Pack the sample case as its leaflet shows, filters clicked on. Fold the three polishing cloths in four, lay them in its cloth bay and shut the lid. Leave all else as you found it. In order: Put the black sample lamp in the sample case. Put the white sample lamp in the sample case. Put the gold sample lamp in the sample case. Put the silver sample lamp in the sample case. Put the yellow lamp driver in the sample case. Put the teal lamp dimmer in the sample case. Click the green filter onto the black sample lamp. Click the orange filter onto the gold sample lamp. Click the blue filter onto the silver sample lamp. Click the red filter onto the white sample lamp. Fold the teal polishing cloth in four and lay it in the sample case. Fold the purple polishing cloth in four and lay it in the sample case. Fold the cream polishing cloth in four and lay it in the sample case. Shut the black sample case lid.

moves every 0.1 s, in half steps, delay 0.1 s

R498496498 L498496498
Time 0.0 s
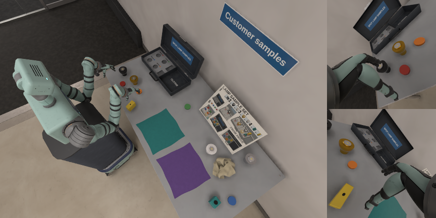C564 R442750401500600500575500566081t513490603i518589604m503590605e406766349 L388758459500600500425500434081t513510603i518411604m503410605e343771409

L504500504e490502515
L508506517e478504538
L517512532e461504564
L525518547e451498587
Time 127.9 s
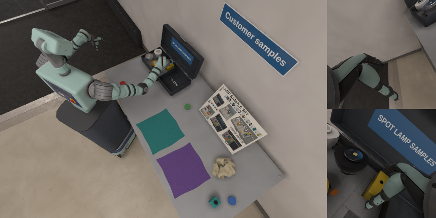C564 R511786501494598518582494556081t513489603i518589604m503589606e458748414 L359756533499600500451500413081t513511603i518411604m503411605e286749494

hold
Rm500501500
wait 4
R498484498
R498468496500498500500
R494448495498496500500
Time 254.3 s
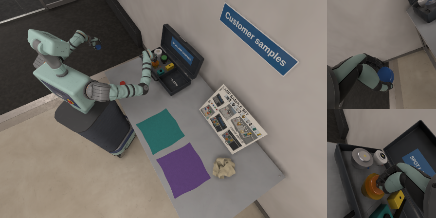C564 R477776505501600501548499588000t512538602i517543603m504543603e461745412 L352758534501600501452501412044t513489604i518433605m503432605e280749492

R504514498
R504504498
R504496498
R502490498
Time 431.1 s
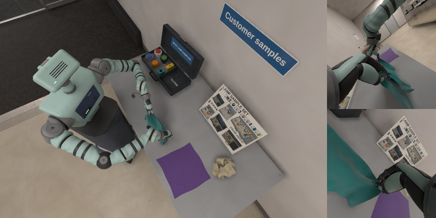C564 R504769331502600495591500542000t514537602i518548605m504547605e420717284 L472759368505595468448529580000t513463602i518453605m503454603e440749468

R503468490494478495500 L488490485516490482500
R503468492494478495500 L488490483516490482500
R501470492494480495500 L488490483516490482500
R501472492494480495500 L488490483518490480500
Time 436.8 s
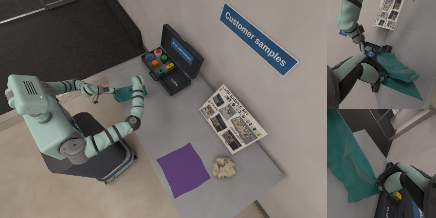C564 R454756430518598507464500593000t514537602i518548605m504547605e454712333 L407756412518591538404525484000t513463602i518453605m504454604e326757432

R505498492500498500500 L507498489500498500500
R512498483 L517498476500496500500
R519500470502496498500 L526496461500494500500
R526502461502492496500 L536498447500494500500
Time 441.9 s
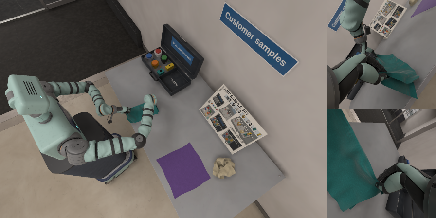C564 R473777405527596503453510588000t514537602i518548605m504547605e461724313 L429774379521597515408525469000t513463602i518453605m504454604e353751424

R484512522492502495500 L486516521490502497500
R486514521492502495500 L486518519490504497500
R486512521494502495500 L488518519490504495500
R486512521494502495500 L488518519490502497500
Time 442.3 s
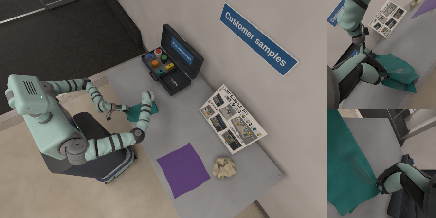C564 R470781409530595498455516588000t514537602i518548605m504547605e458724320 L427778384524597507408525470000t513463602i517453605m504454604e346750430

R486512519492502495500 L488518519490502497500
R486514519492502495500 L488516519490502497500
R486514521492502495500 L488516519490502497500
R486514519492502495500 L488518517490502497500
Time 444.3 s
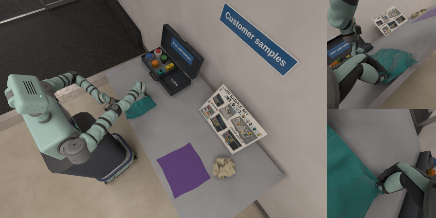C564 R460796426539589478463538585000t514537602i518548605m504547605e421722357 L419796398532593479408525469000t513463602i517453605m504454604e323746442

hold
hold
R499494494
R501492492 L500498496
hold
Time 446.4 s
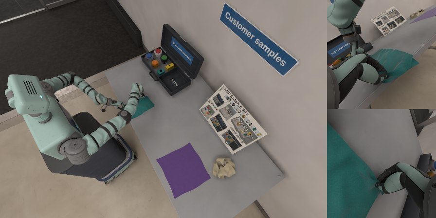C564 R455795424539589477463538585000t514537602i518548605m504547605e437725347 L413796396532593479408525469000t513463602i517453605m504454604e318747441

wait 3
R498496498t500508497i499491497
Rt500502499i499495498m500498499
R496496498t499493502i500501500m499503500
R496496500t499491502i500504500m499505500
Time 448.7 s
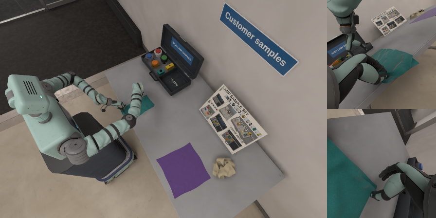C564 R454785425530595491461521590045t512511604i518568605m503568605e447723338 L413796396532593479408525469000t513463602i517453605m504454604e318747441

R506478466510522515500t500498500i500502500m500502500
R507480454510522515500
R506482444510522515500i500501500
R505482436510522515500i500501500m500501500
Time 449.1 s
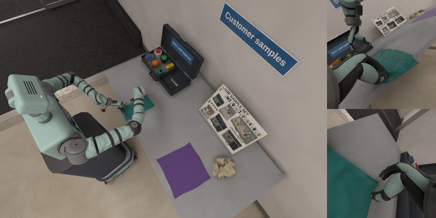C564 R455781416518598495475510596048t512509604i518570605m503570605e456723325 L413796396532593479408525469000t513463602i517453605m504454604e318747441

R503482432510522515500t500498500i500502500m500502500e536494421
R503484430510522515500
R501486430508522517500
R497488429508522517500i500501500
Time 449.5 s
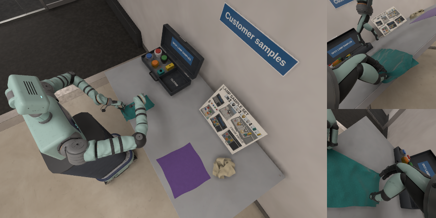C564 R456778402506600501491500600051t512508604i518571605m503571605e463722306 L413796396532593479408525469000t513463602i517453605m504454604e318747441

R495488435510522515500t501498500i500501500m500501500
R490490441510522515500i500501500
R485494448510522515500i500501500m500502500
R480496458511522513500t500499500i500501500
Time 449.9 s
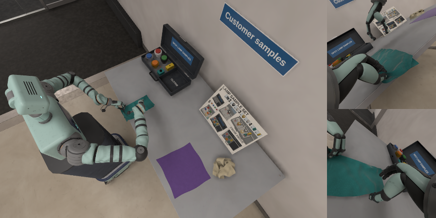C564 R454777389495599509509492599054t513506604i518572605m503572605e464724290 L413796396532593479408525469000t513463602i517453605m504454604e318747441

R476498463513522507500
R473500469516520502500
R469500471516520498500
R469502471519522496500
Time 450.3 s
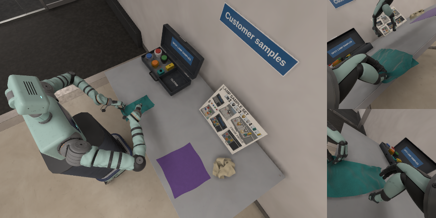C564 R448777382495598521525481595055t513506604i518573605m503573605e460731278 L413796396532593479408525469000t513463602i517453605m504454604e319747441

R469502471519522494500
R467504470519520494500
R467506472521520496500
R469506473521522496500
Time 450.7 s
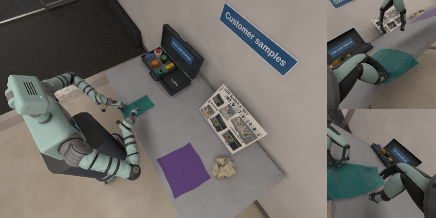C564 R442778376503593536539466586055t513506604i518573605m503573605e450744268 L413796396532593479408525469000t513463602i517453605m504454604e319747441

R467508470519522494500
R467510470519522494500
R469510473519520496500
R472508477517518496500e435538471
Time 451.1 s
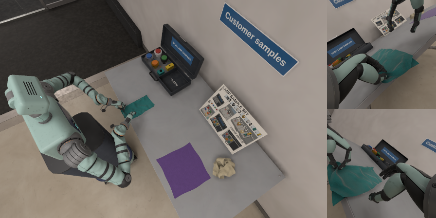C564 R436780370512587547551454573055t513506604i518573605m503573605e434757260 L413796396532593479408525469000t513463602i517453605m504454604e319747441

R478508482513514495500e448526480
R483506488508508497500e461518486
R491502493504504498500
hold
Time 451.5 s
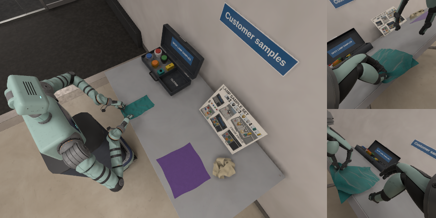C564 R432782367518584552555448565055t513506604i518573605m503573605e425761256 L413796396532593479408525469000t513463602i517453605m504454604e319747441

hold
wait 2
R498500500
hold
hold
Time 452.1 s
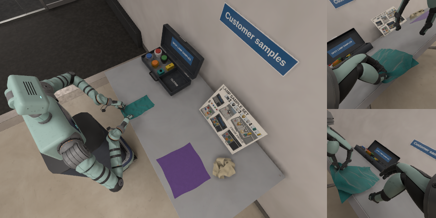C564 R432782368518584552555448565055t513506604i518573605m503573605e425762256 L413796396532593479408525469000t513463602i517453605m504454604e319747441

R498498500
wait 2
R494500499
R488502501502502498500m500499500
R482504502504502496500
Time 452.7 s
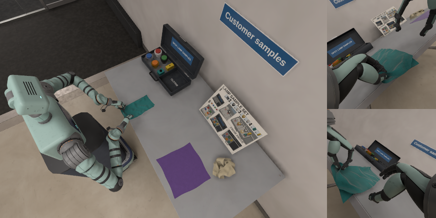C564 R431783368518583552555447565055t513506604i518573605m503573605e423763256 L413796396532593479408525469000t513463602i517453605m504454604e319747441

R477506504505500494500t500501500
R476510503505500494500i500499500
R474510503507500495500i500501500
R476512503507500493500i500499500m500499500
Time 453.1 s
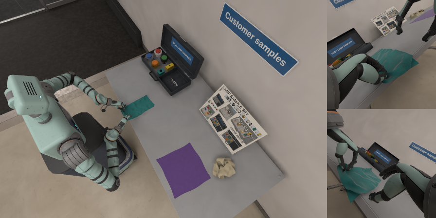C564 R427785369522580556553442562054t513506604i518573605m503573605e417766256 L413796396532593479408525469000t513463602i517453605m504454604e319747441

R477512504507500493500i500501500m501500500
R479512504507502495500t500501500i500499500m500499500
R479514506507502495500i500498500m500499500
R483516506505500494500t500505500i500497500m500498500
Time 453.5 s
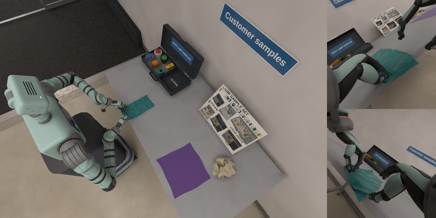C564 R422788370526576559551437559053t513507604i518572605m503572605e411769257 L413796396532593479408525469000t513463602i517453605m504454604e319747441

R483514506505500494500t500501500i500499500m500499500
R485514506507500495500
R487516507507500495500t500498500i500501500m500501500
R489518507507504491500e483508510
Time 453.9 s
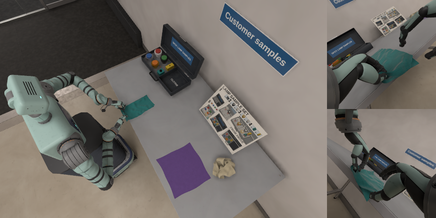C564 R419792372529573562548432556051t513508604i518571605m503571605e406771258 L413796396532593479408525469000t513463602i517453605m504454604e319747441

R489520509509504489500t500497500i500502500m500502500e478510514
R489522509511504489500i500502500m500502500e476512516
R491524509511506489500t500497500i500502500m500502500e480512518
R493522509509506489500i500503500m500503500
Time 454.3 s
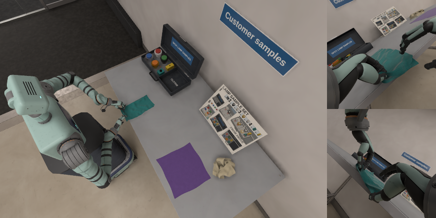C564 R418797374538565566544424548055t513505604i518573605m503573605e401773262 L413796396532593479408525469000t513463602i517453605m504454604e319747441

R493520507509506489500t500498500
R497516508509504491500t500498500
R503512508505502494500
R509510511
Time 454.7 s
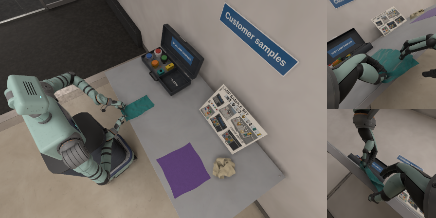C564 R418801377544558569540419543059t513503604i518575606m503575605e400775266 L413796396532593479408525469000t513463602i517453605m504454604e319747441

R514508516500500498500
R518504516
R521498514
R519492512
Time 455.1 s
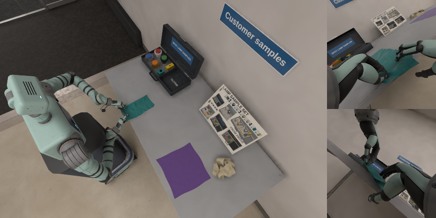C564 R422803380545558569540419542060t513503604i518575606m503575605e402775270 L413796396532593479408525469000t513463602i517453605m504454604e319747441

R515488510t500502500i500498500m500498500
R506482503t500504500i500499500m500499500
R498476498t500509500i500496500m500497500
R495472493t500503500m500496500
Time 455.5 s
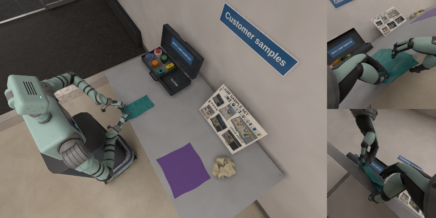C564 R423799382544558569540419543055t513507604i518574605m503574605e403775270 L413796396532593479408525469000t513463602i517453605m504454604e319747441

R493472493t500504500m500498500
R494474495t500501500m500498500
R496478498t500504500i500496500m500495500
R498482498i500496500
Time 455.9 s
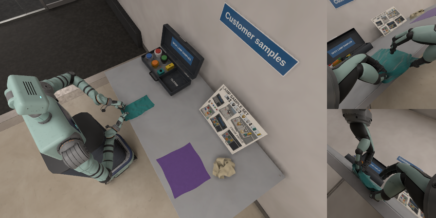C564 R422794381544558568540419543048t513510604i518571606m503570605e402775268 L413796396532593479408525469000t513463602i517453605m504454604e319747441

R500486498t500504500i500495500m500495500
R504490500t500499500i500498500m500499500
R508496503t500504500i500497500m500498500
R510498505t500501500m500498500
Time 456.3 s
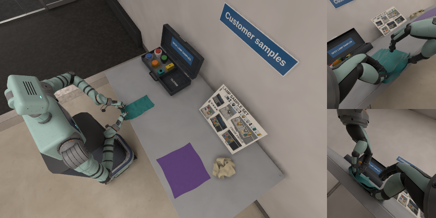C564 R423793381544558569540419543041t513513605i518566606m503566605e402775268 L413796396532593479408525469000t513463602i517453605m504454604e319747441

R508496505t500503500i500498500m500499500
Rt500509499i500493499m500496499
Rt500502500i500498500m500499500
R500498498t500507499i500494499m500496500
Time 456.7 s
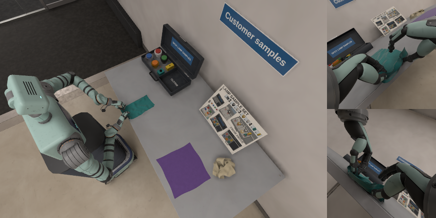C564 R424793382544558569540419543031t513519604i518561605m504563605e403775269 L413796396532593479408525469000t513463602i517453605m504454604e319747441

Rt500497500i500502500m500500501
hold
Rm500501500
hold
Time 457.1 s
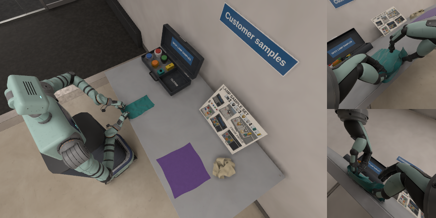C564 R425793382544558569540419543033t513517604i518563605m504563606e403775269 L413796396532593479408525469000t513463602i517453605m504454604e319747441

hold
Rt500499500
hold
R498496500498500504500
R500496500495500506500
R502498500493502509500
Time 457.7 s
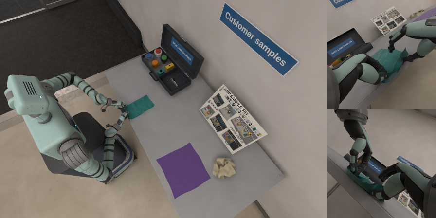C564 R425793382543560567542420544035t513516604i518563605m504563605e403775269 L413796396532593479408525469000t513463602i517453605m504454604e319747441

R504498502489502511500t500501500
R502496502487502511500
R502496502487502513500
R502496502487502513500i500499500m500499500
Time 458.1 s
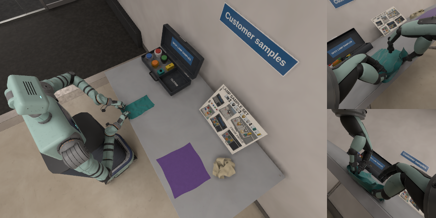C564 R425793383538570561549429550034t513516604i518563605m504563605e401775270 L413796396532593479408525469000t513463602i517453605m504454604e319747441

R502498502487502513500i500500501
R502498502488502515500t500505500i500497500m500498500
R502498500489502513500t500501500i500499500m500499500
R500498500487500513500t500505499i500496499m500498499
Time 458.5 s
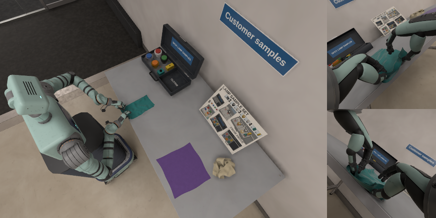C564 R426793383532578553557439556030t513519604i518561605m504561605e402776272 L413796396532593479408525469000t513463602i517453605m504454604e319747441

R500498500487500513500t500499500i500499500m500499500
R502498500487502513500e512500515
R502500500486502515500m500501500
R502500500486502515500t500504500i500497500m500499500
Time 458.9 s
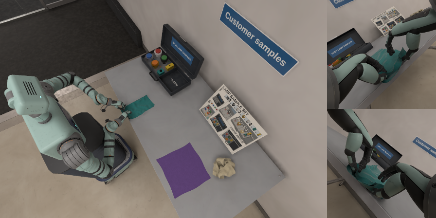C564 R426794383523587544563452561029t513519604i518560605m504561605e404776275 L413796396532593479408525469000t513463602i517453605m504454604e319747441

R500500500489502513500t500501500i500498500m500497500
R500498500491500509500t500502500i500498500m500499500
R500498498493500505500t500507499i500495499m500497500
R498500496t500501500i500499500m500499500
